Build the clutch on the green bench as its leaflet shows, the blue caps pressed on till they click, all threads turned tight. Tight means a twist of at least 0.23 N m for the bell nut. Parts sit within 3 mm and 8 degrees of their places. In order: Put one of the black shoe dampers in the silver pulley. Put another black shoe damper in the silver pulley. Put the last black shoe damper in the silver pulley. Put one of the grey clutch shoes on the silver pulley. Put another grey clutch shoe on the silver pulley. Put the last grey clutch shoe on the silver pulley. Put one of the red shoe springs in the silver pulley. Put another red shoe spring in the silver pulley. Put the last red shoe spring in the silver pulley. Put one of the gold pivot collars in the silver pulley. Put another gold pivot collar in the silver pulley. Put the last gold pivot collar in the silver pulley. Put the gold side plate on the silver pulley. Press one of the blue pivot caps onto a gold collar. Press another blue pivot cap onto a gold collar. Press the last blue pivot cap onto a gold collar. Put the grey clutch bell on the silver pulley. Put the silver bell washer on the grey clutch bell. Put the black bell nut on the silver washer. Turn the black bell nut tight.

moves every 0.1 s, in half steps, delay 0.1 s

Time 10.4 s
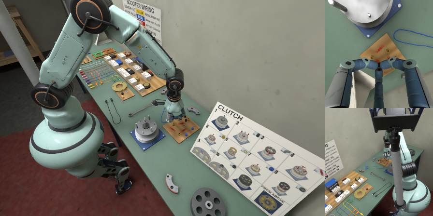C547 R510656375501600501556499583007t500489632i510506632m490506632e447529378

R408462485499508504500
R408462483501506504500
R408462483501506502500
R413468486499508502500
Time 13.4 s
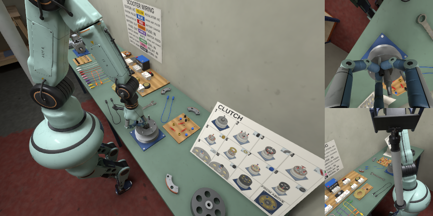C547 R467660367500600500568500574004t500494623i511507632m491505631e431519376

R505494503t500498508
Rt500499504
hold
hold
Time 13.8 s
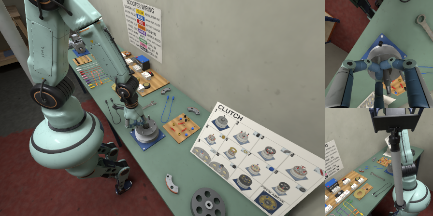C547 R467659368500600500568500574001t500494627i510505632m492505631e430518376

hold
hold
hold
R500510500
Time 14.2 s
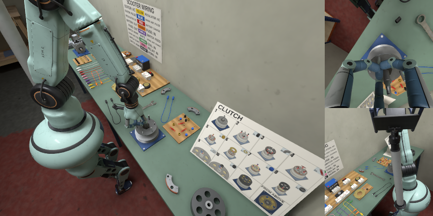C547 R467659368500600500568500574001t500494627i510505632m492505631e430518376

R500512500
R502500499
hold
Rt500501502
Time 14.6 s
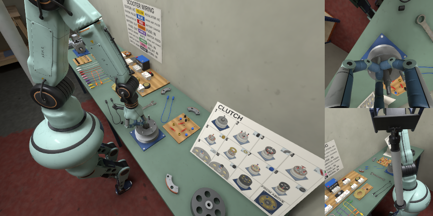C547 R467659368500600500568500574001t500493628i509505631m494505630e429518376

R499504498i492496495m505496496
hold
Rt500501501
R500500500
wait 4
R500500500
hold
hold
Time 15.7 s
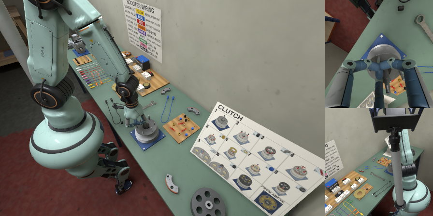C547 R467658368500600500568500574000t500493629i508505632m494505631e429518377

Rt500502500i492495494m506495496
Ri492496494m506496496
Rt500498501i497498496m501498498
Rt500492503i504502500m494502501
Rt500488504i507505501m491505502
Ri508505502m491505502
Rt500492502
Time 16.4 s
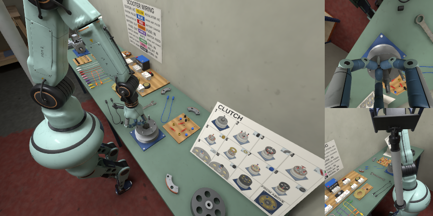C547 R467658368500600500568500574016t500484632i514508632m486508632e429518377

Rt500498500
Ri501500500
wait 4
R499498498
R499492498
R499480498
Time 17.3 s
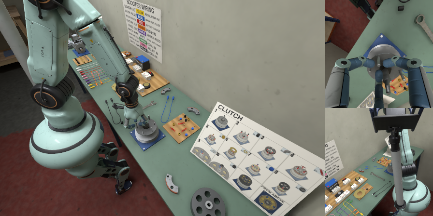C547 R467658368500600500568500574021t500481632i516509633m484509633e428518376

R499468498
R500462500
R500464500
R500474500
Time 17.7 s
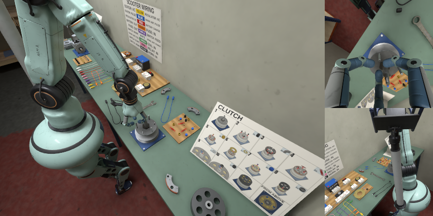C547 R467651368500600500568500574021t500481632i516509633m484509633e420514377

R500484500
hold
hold
hold
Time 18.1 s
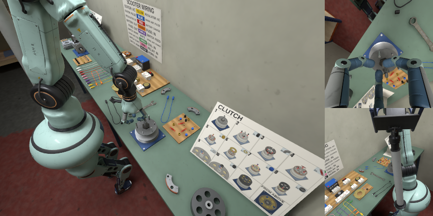C547 R467648368500600500568500574021t500481632i516509633m484509633e418514377

B499498500
B495494500
B489487500
R501500496 B484480500
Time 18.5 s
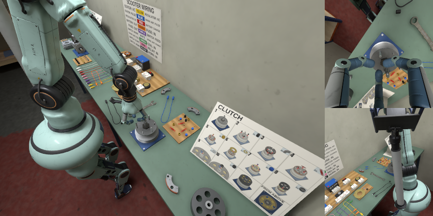C547 R467648365500600500568500574021t500481632i516509633m484509633e418514374

B480474500
B477470500
B474467500
B473466500
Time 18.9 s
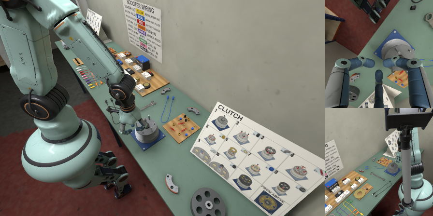C547 R467648348500600500568500574021t500481632i516509633m484509633e418514357

B475468500
B477470500
B480475500
B484480500
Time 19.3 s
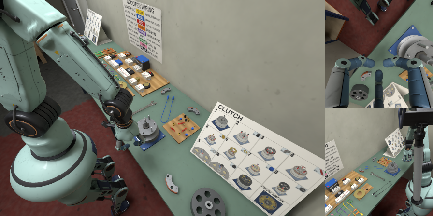C547 R467648331500600500568500574021t500481632i516509633m484509633e418514340

B489486500
B494492500
hold
hold
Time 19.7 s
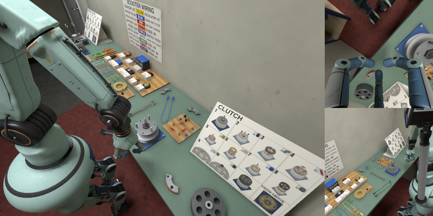C547 R467648326500600500568500574021t500481632i516509633m484509633e418514335

hold
hold
hold
R500492500
